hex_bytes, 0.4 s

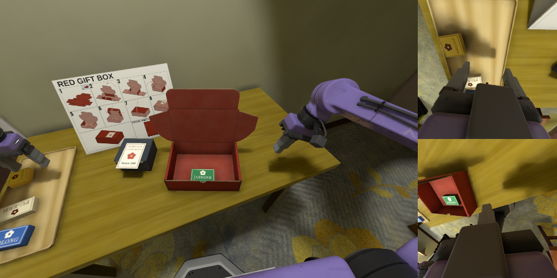R 229 423 337, -34 94 -1, 94 34 -1, 0. L -595 464 299, 2 100 1, 98 -2 18, 77. Base. Camera 569, 0 75 66, 100 0 0

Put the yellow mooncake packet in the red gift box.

800800800800800800FF28E84B58E67F87F75702D2800800800
